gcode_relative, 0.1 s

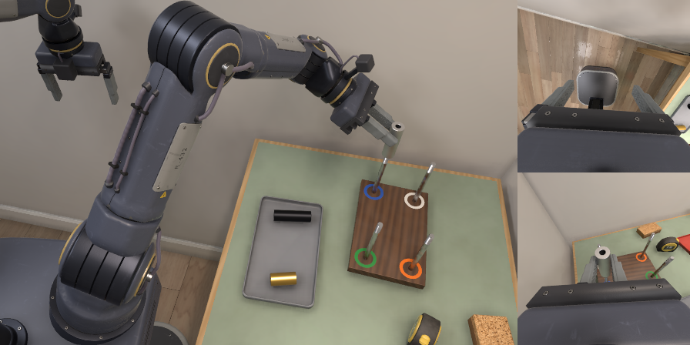R 370 -664 209, -30 -81 -50, -94 34 0, 24. L 444 -40 193, 0 0 -100, 0 -100 0, 110. Camera -229 -437 827, 62 3 -79, 7 -100 2

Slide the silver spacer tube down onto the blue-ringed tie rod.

T1 G91 G1 X0.0 Y0.0 Z-2.1 A0.0 B0.0 C0.0 S0.0
